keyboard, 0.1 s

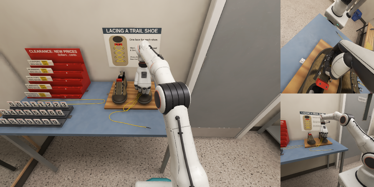R 41 507 662, 0 93 38, -1 38 -93, 0, tips 25 56 155, 27 75 157, 9 62 101, -14 57 90, -30 56 82. Base. Camera 587, 0 63 78, 100 0 0

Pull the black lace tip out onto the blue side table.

-
